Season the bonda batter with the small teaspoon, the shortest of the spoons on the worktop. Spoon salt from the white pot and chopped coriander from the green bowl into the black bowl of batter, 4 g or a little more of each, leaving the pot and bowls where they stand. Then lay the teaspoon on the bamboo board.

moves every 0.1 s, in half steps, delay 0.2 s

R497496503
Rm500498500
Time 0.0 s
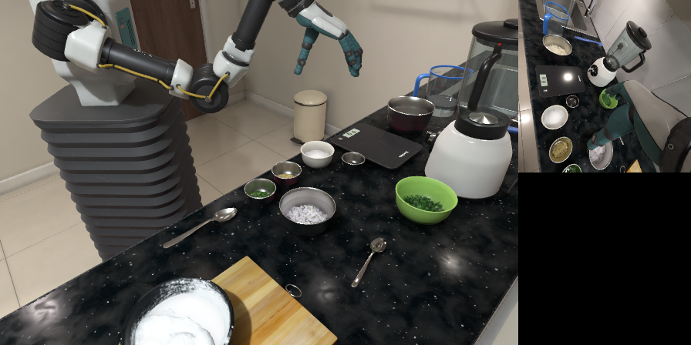C536 R534563431500600500600500493096t515488623i521606624m504606625r487607622l472604602e466577447

Ri498500500m500481499r500489501l500498501
Ri496500500m500456485r500458494l502476507
Ri495500500m502445462r502437467l506446496
Rm502460457r503450448l507439468
Ri498500500m502483469l505462455
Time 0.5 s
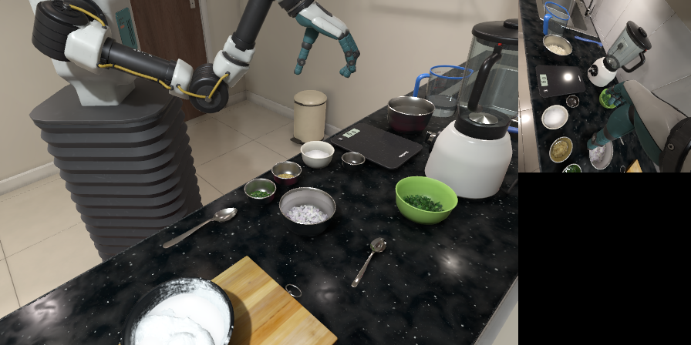C536 R534563431500600500600500493080t515488623i517606624m504560609r488562613l474576609e466577447

Rl501489465
Rm500499494l500500486
Rm500500496r500501495l501500495
R497490503l501501497
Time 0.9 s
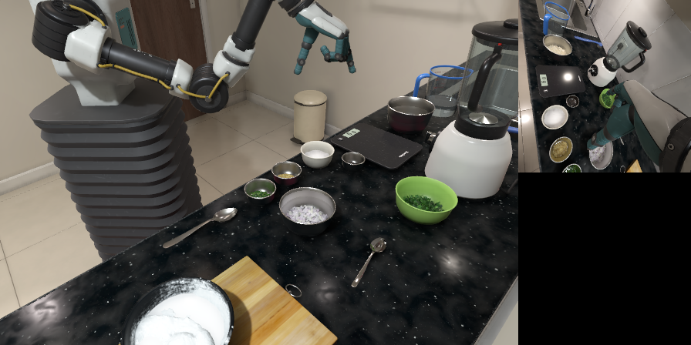C536 R534563431500600500600500493072t515488623i515605624m506544577r490539571l478538563e466577447

R497476503r500500498l501500498e499480499
R497458503r500500499l500501499e497460497
R497442503e497446497
R497446503e497448497
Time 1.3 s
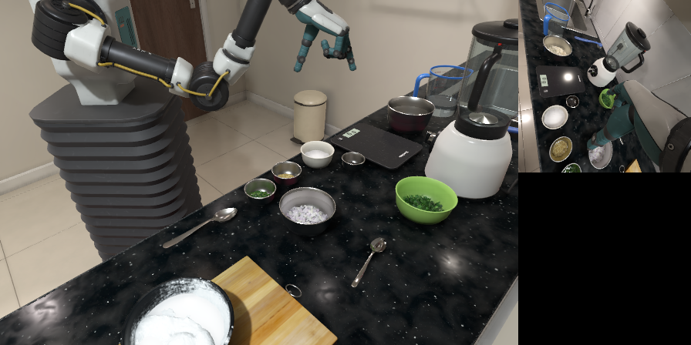C536 R534558431500600500600500493072t515488623i515605624m506544575r490540567l479538560e466573447

R499450501e497452497
R499458501e494458497
R499468501e491464497
R499482501e490480499
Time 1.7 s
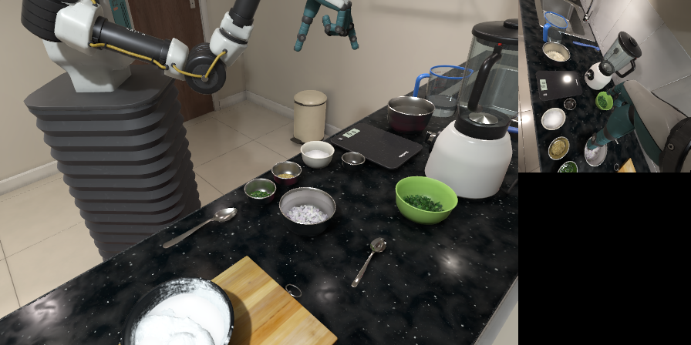C536 R534548431500600500600500493072t515488623i515606624m506544575r490540566l479539560e466562447

hold
hold
hold
hold
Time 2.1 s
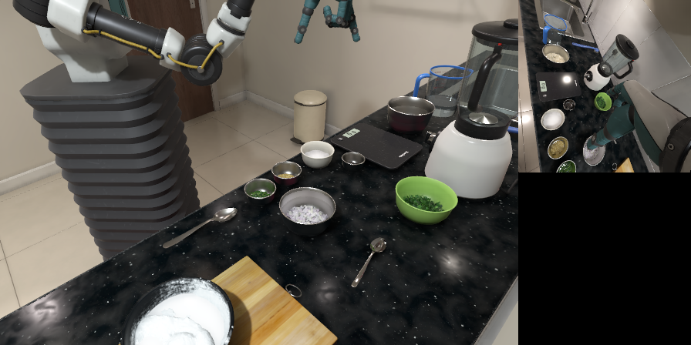C536 R534547431500600500600500493072t515488623i515606624m506544575r490540566l479539560e465560447

hold
R500522476496508502500t500509502i500492502
R503552443492518506500t500512501i500489501
R505578418493524510500t500513501i500487501
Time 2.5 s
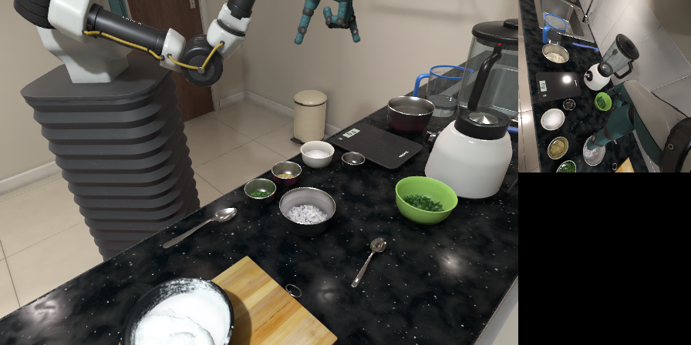C536 R534548429500600499600500492069t515490624i515603624m506544575r490540566l479539560e464560446

R506584411493524510500t500510497i500489494
R506590408495524512500t500510492i500488487
R506592408496522510500t500512484i500488483
R506590408499522507500t501510485i501490488
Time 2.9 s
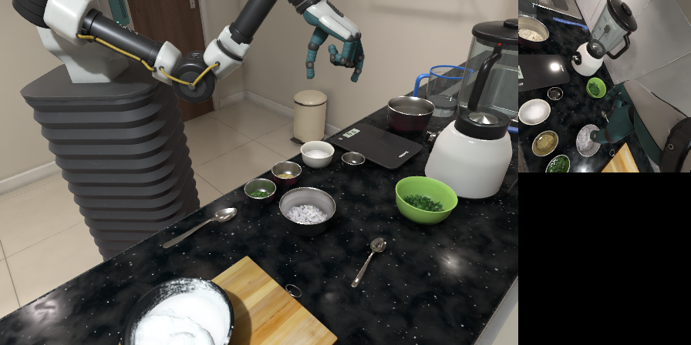C536 R536566411491600496597507475043t515506622i516584619m506544575r490540566l479539560e460568436

R506590408500522506500t501511490i501490495
R508590406503522503500t501511496i501490499
R508592406503522500500t501510499
R506590405501522496500t501508500i501495500
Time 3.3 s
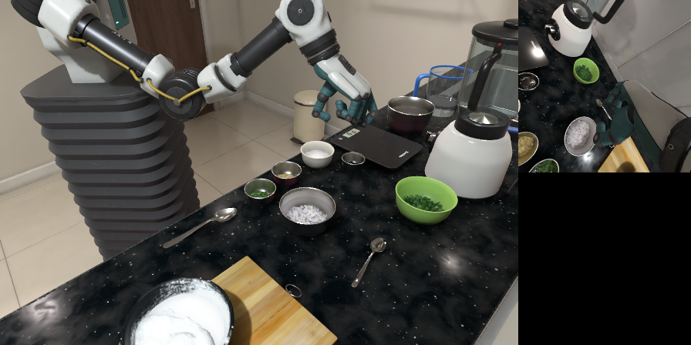C536 R538585392486599498591513461022t517521607i517571608m506544575r490540566l479539560e456571423

R506588405500522492500t499499500i500498500l500500499
R505588404498522487500t499500498i501493497m500500498r500500498l500500498
R502586407498520485500t500500499i500498500m500500499r500500499l500500499
R498582411495516482500t501503500m500500501r500500501l500500501
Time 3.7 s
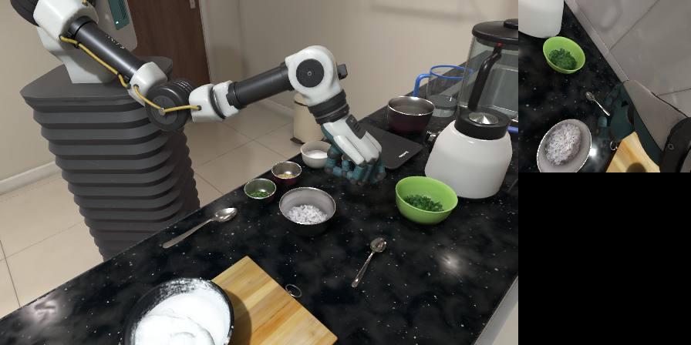C536 R540604372490599501584510447014t516525606i518565607m506544574r490540566l479539559e452572414

R497576418492512482500t501501501i500500501m500500501r500500501l500500501
R496570434489508482500t501506498i501493497m500500498r500500498l500500499
R495558452490504485500t500502500i500501500m500501500r499500500l501500500
R495536476493502490500i500502501m500500501
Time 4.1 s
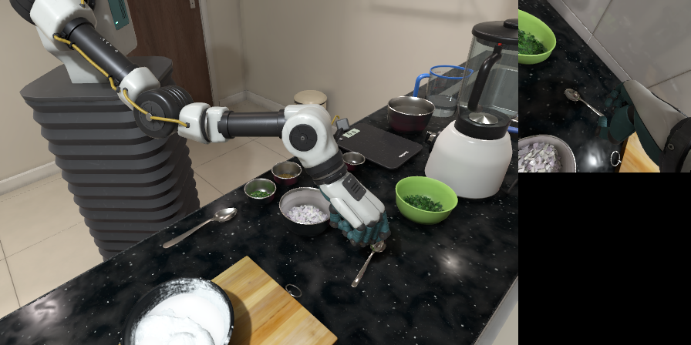C536 R540621355501600498579498439010t517529606i518563607m506543573r490540566l479539559e449573408

R498510493r500500501l500500501
hold
hold
hold
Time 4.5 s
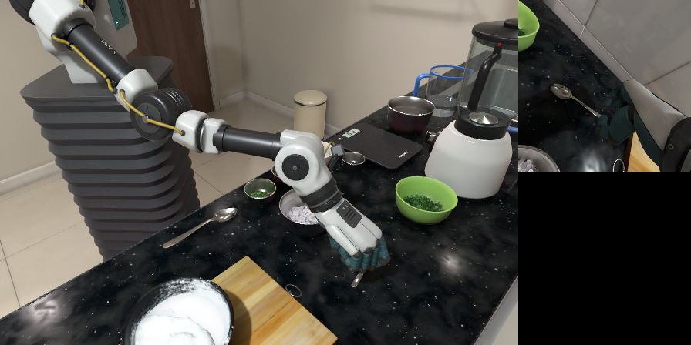C536 R540626351505600495579493439009t517530606i518564608m506543574r490540566l478539560e448573407

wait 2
R496492504
R496490504
hold
R497494503
hold
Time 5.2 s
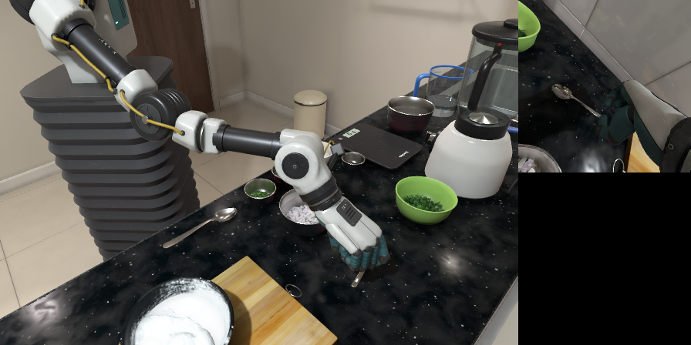C536 R540625351505600495579493439009t517530606i518564608m506543574r490540566l478539560e447573407

hold
R501514501501500496500
R506530503504500493500
R504538504504500493500
R503534503
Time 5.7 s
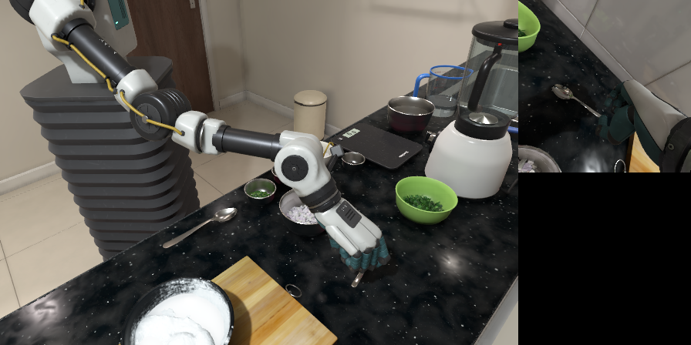C536 R540629351507600496579492439009t517530606i518564608m506543574r490540566l478539560e448573407

R500530503
R499522501
R497512503
hold
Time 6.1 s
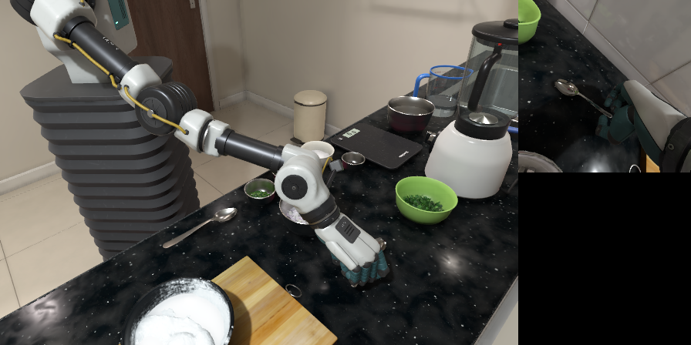C536 R541636351509600497578492439009t517530606i518564608m506543574r490540566l478539560e451570408

hold
hold
R496494502501500499500
Rt500505500i500495500
hold
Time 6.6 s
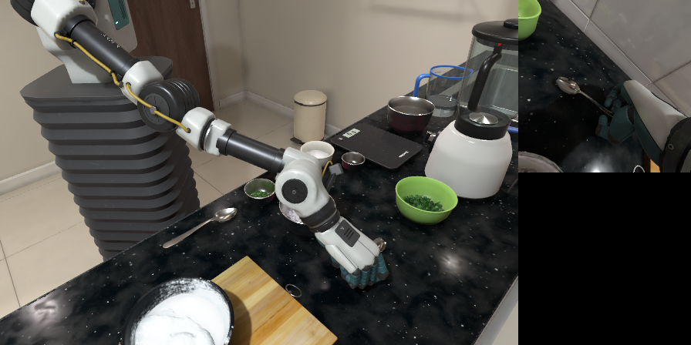C536 R541637351509600497578491439009t517530606i518564608m506543574r490540566l478539560e452569408

Ri500495500
Ri500495500
Rt500501500i500495500
Rt501501500i501495500
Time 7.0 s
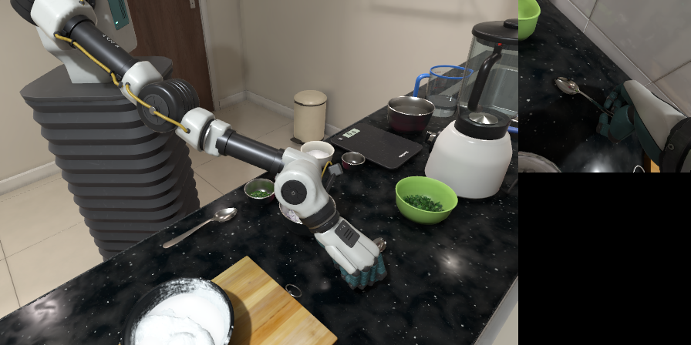C536 R541637351509600498578491438002t517534606i518560608m506543574r490540566l478539560e452569408

Rt500502500i501494499
Rt500503500
Rt500503500
Rt500503500i499500500
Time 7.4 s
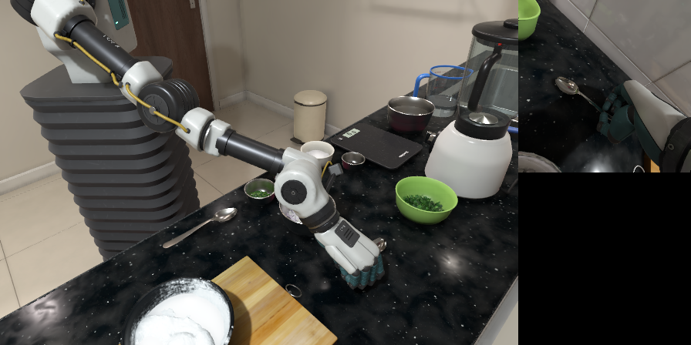C536 R541637351509600498578491438000t518536606i519553608m506543574r490540566l478539560e452569408

R496496504t500504500
Rt500504500
Rt500500499i500499500
Rt501502498i501496498m500500499r500500499l500500499
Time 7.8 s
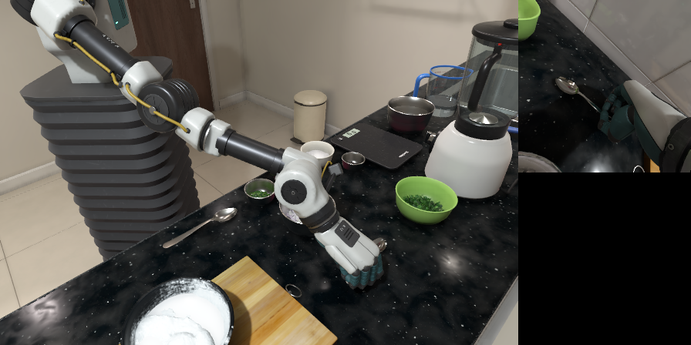C536 R541636351509600498578491438000t517540606i519553608m506543574r490540566l478539560e452569408

Rm500500497r500500497l501500497
Rt500502499
R497494503m500500497r500500497l501501497
Rm500500497r500500497
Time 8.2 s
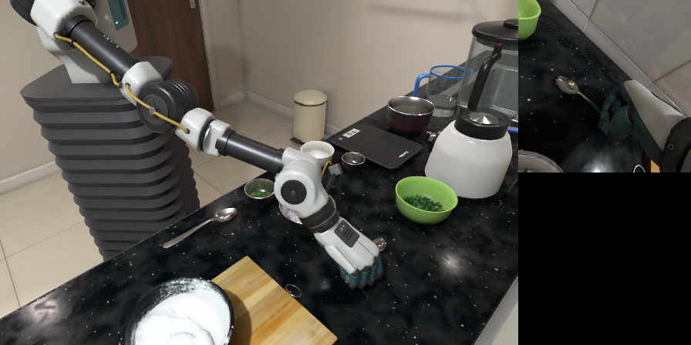C536 R541637351509600498578491438000t518540606i519552608m506543572r490540564l479539557e452569408

Rm500500497l500501498
Rt500502499m500500497r500501498l500501498
Rt500503499i500497498m500500497r500501498
Rt501503498i501496498m500500497r500501498l500501498
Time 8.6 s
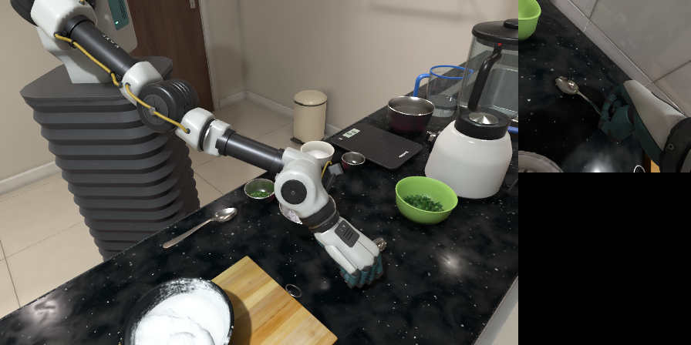C536 R541637351509600498578491438000t517540606i519552608m506543568r490541560l479540554e452569408

Rt501504498r500501498l500501498
R494494503i501496498m500501498r500501498
Rm500501498r500501498l500500498
Rt500501500i499498499m500501499l500500499
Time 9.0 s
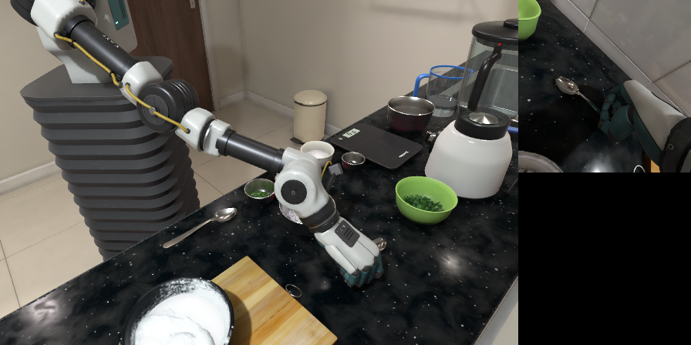C536 R541636351510600498578491439000t518540606i520551608m506544565r490542558l478541552e451569408

Rm500500501r499500501l500499501
Rt500502499i500498499m500500503l501499502
R497494503r500499502l501499502
R497490503t500502499m500500502r500500502
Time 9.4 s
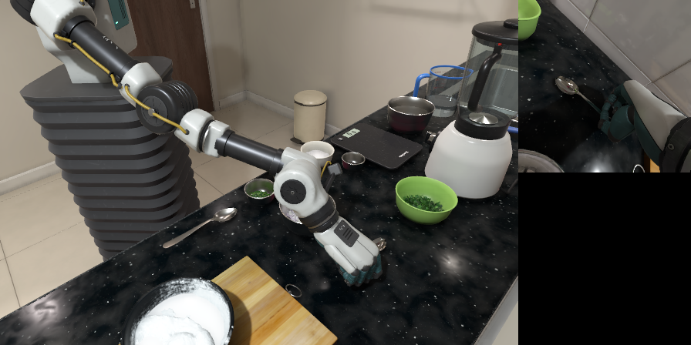C536 R541636351509600498578491438000t518540606i519551608m506544565r490542558l478541553e451570408

R497478503t500498500i500502500m500500502r500500502l500500502
R496464504500502500500t500493501i499509500m500501503r500498503l501498503
R495454506501504501500t500490501i498512500m500499507r500498504l500499505
R490452510502508504500
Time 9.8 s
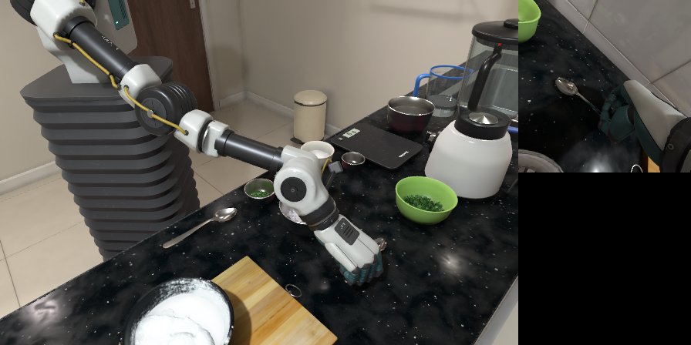C536 R541633351509600498578491438000t517538606i519554608m506545568r490541561l479540555e449572408

R489454512503510506500t500495500i499505500r500500502
R491462513505512507500r500500502
R492476509l501500501
hold
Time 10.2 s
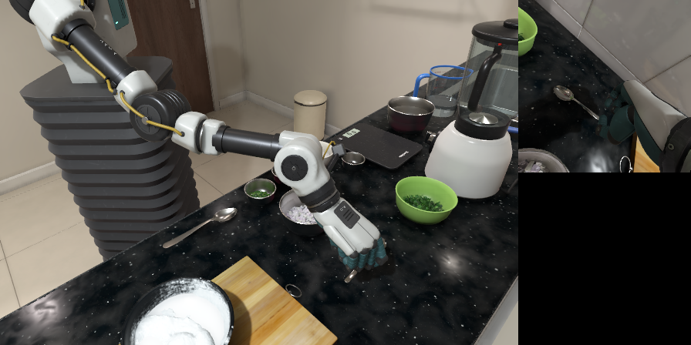C536 R539625353506600500574495433009t517529607i518564608m506543574r490540565l478539559e447574408

R497496503r500501501
hold
hold
hold
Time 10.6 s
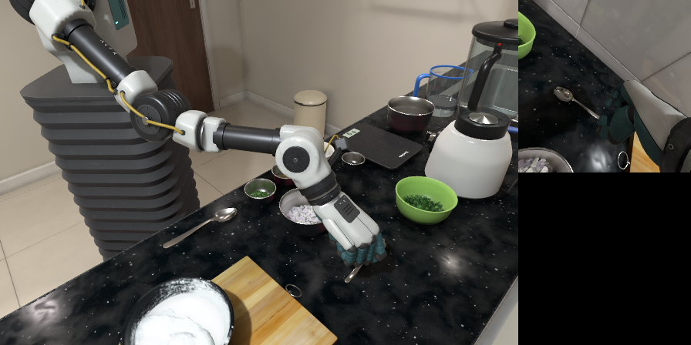C536 R539624353505600500573496432010t517529607i518564608m506543574r490540566l479539560e447574408

hold
R499496501
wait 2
R497496503
R497502503
R497512503e501514499
R497520503e503526497
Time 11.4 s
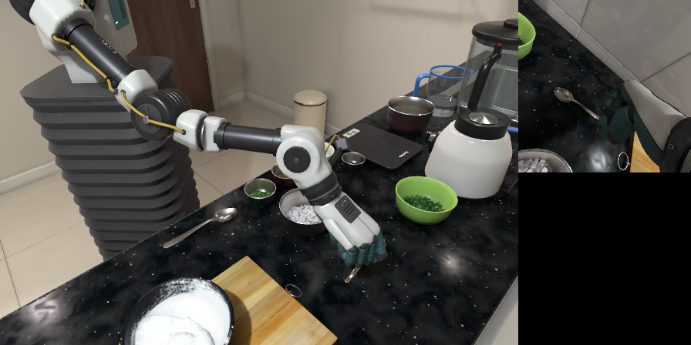C536 R539624353505600500573496432010t517529607i518564608m506543574r490540566l479539560e447574408

R497520503e501528496
hold
hold
hold
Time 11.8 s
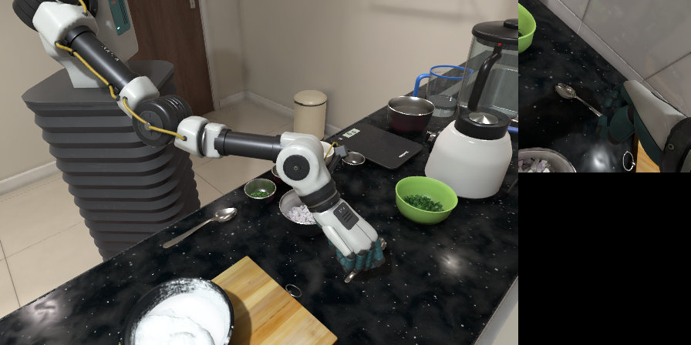C536 R539629353505600500573496432010t517529607i518564608m506543574r490540566l479539560e447579408

hold
hold
R499510501502504504500
R497524500500506508500
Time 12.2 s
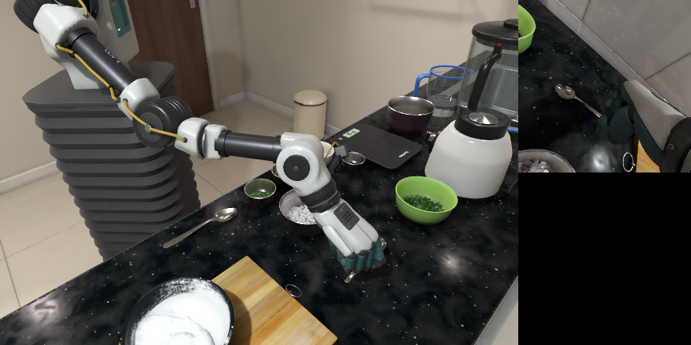C536 R539628353505600500573496432010t517529607i518564608m506543574r490540566l479539560e447578408

R497530500500506508500
R496528502499504504500
R497522503499502501500
R496518502
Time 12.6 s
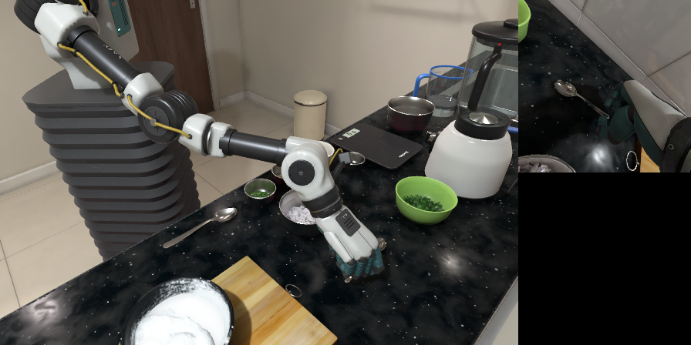C536 R539634353500600501571500430010t517529607i518564608m506543574r490540566l479539560e452574409

R497508503
hold
hold
hold
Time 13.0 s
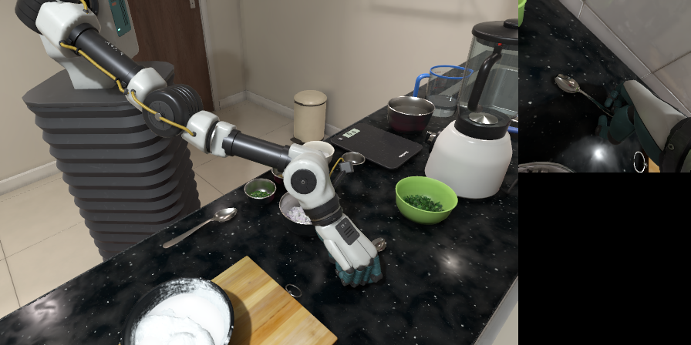C536 R539638353500600500571500429010t517529607i518564608m506543574r490540566l479539560e453573410

R496500502
R496504502i500501500
hold
hold
hold
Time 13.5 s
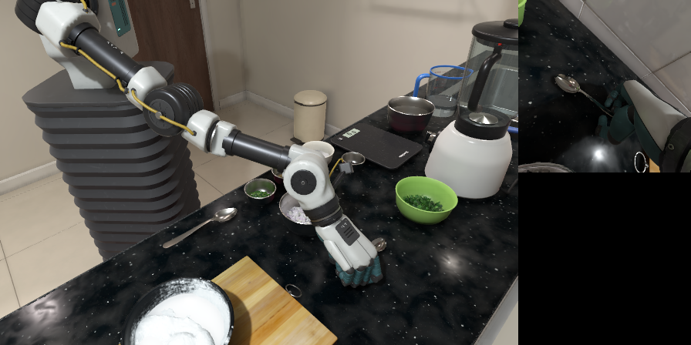C536 R539638353500600500571500429010t517529606i518564607m506543574r490540566l479539560e454572410

Rt500505500i500496501
hold
hold
Ri500496500
R495502506t500501500i500496500
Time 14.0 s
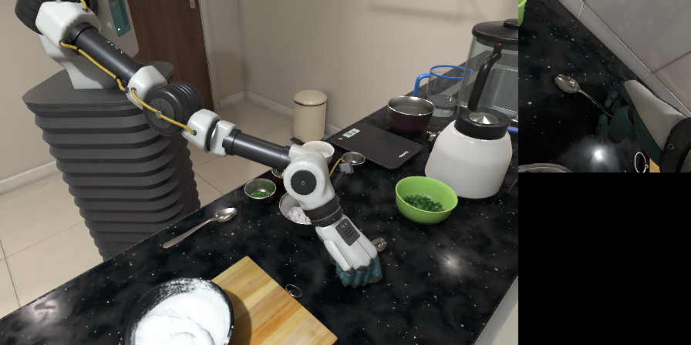C536 R539638353501600500571500429004t517533606i518561607m506543574r490540566l479539560e454572410

Rt500497500i500496500
Ri500496501
Ri500496501
Ri500496501
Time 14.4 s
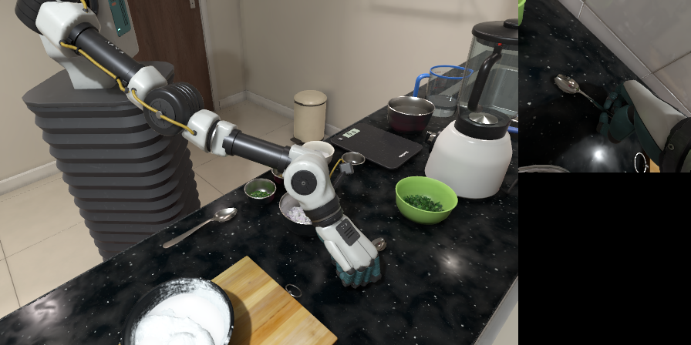C536 R539638353501600500571499429002t517533606i518558607m506543574r490540566l479539560e454572410

Ri500496500
Ri500500501
Rt500503499i500499499m500500499r500500499l500500499
Rt501506498i501497498m500500497r500500497l500500497
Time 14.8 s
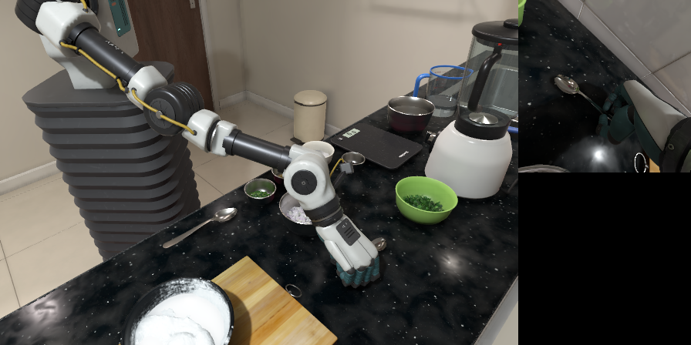C536 R539638353501600500571499429002t517531606i519554607m506543574r490540566l479539560e454572410

hold
Rt500503499m500500497r500500497l501500497
Ri500497499m500500497r500500497l501501498
Rm500500497l500500498
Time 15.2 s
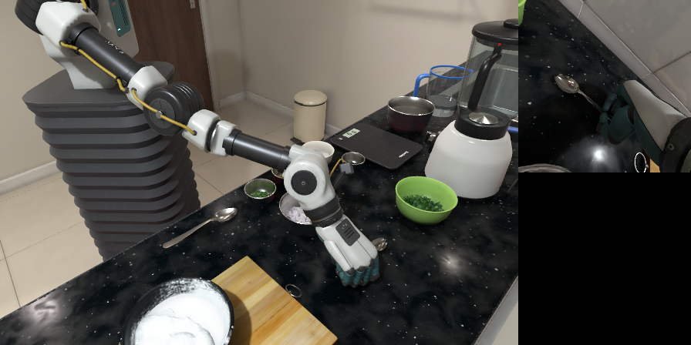C536 R539638353500600500571500429000t518534606i519554607m507543571r490540563l479539557e454572410

Rm500500497r500500497l500500498
hold
Rm500501498r500501498l500501499
hold
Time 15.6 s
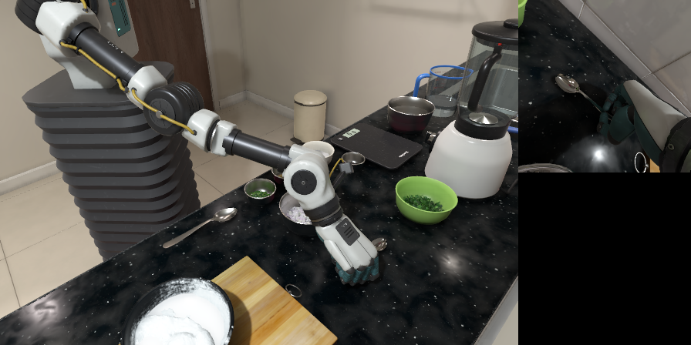C536 R539638353500600500571500429000t517535606i519554607m507544567r490540559l479540554e454572410

R494500503
R489490503501506501500
R479480505500512500500
R469476507500520500500
R458480510500528500500t500503499i501495498r499501499l500501499
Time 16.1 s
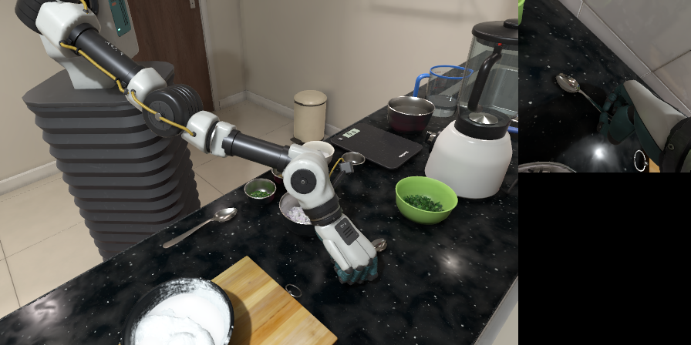C536 R538637353500600500568500427000t518535606i519554607m507544566r490541559l478540554e451575410

R452484510500534500500
R448486512499538499500
R447488511500538500500
R444492513500538500500
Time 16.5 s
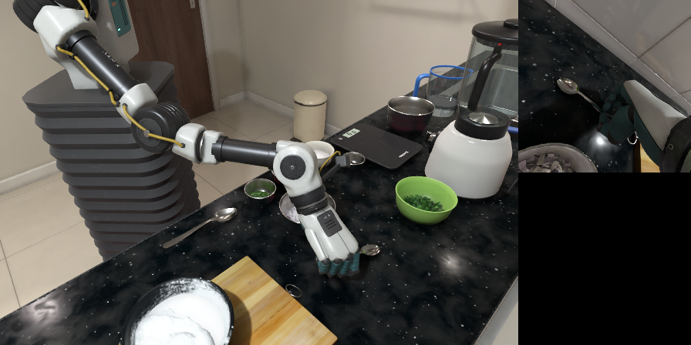C536 R528633355501600500547499412000t518534606i519553607m507544566r490542558l478541553e443584411

R441494514500538500500
R436496517500538500500
R430496520499534501500
R424496523499532501500
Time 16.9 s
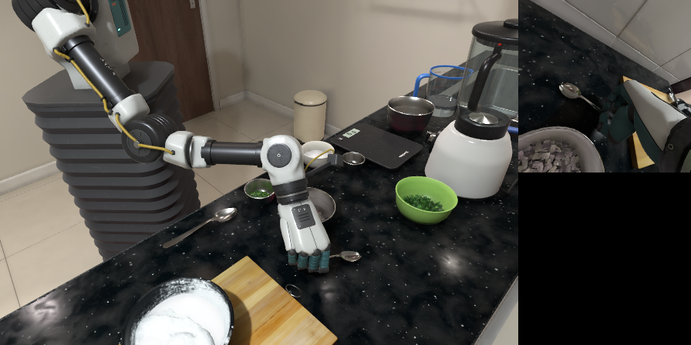C536 R517633357501600500525499403000t518534606i519553607m507544566r490542558l478541553e435591412

R423496527500526500500t500504498m500500498r500501499
R423496527500518500500
R425498528501510501500
R426498530
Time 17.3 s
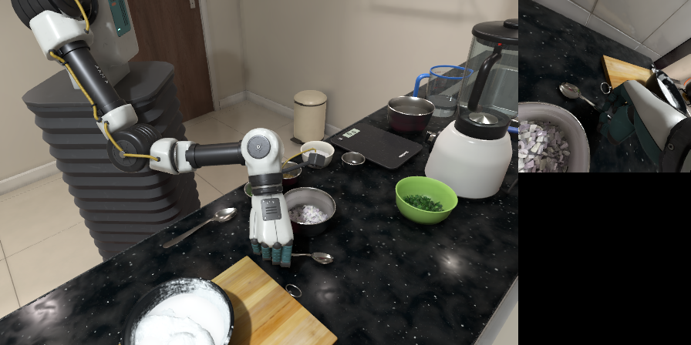C536 R502633362502600499507499400000t518534606i519553607m507544565r490543557l478541553e423598413

R426496533500500500500m500501499r500500499l500500499
R425496531499496501500
R423496530500494500500
R425498526500492500500
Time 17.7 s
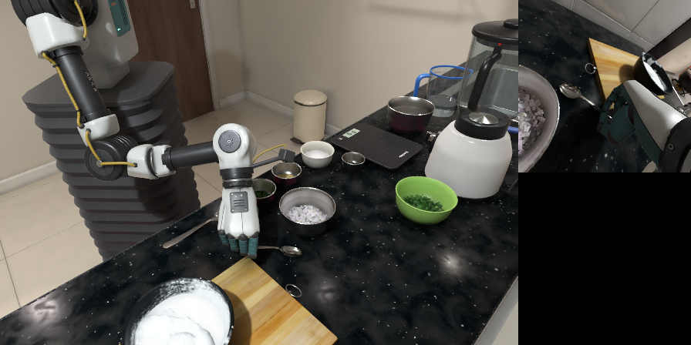C536 R487633367501600499506499400000t518535606i519553607m507545563r490542557l478541552e408602412

R424498523500494500500
R423498519500496500500
R421496512500502500500
R422498504500508500500
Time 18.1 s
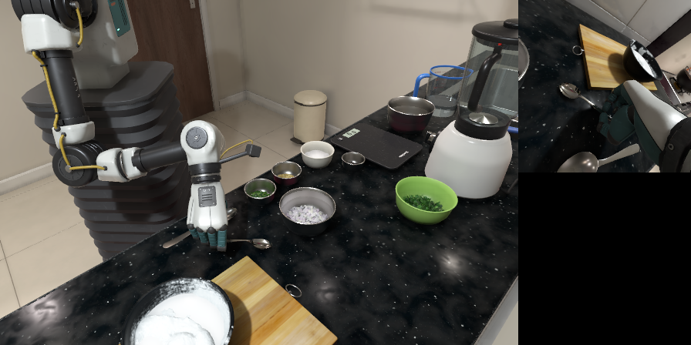C536 R472633372502600498510498401000t518534607i519553607m507545563r490542557l478541552e390603410

R423498494500514500500
R422498490499520501500
R425496487499526501500
R425498487500530500500
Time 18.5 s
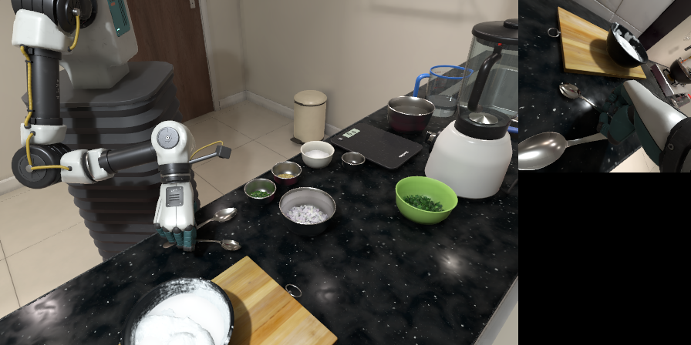C536 R455633371502600498501498400000t518534607i519553607m507545563r490542557l478541552e374598402

R425498490500530500500
R422498496499530501500
R422498504499530501500
R424498511499528499500
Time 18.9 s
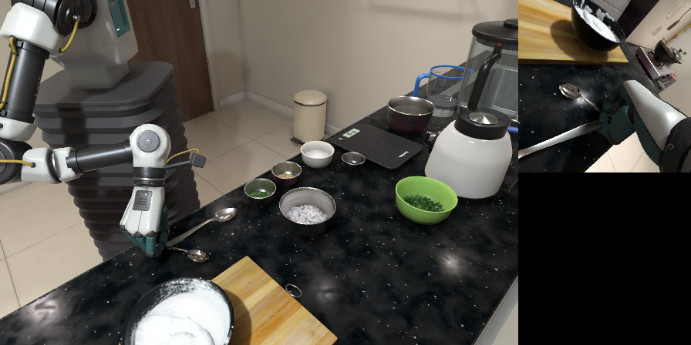C536 R440633368502600497481497402000t518534607i519553607m507545563r490542557l478541552e363587391

R429504518499524499500
R430508522499522501500
R437512524500520503500
R444512522500518500500
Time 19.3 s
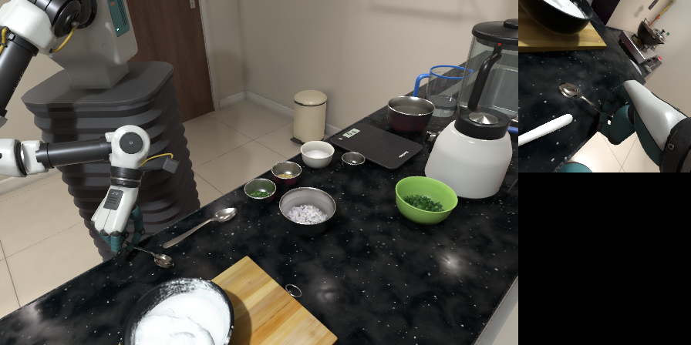C536 R424634371502600496464497407000t518535606i519553607m507545563r490542557l478541552e353577387

R458516519500514500500
R471516514m500499501r500500501l501500501
R486512509500504503500
hold
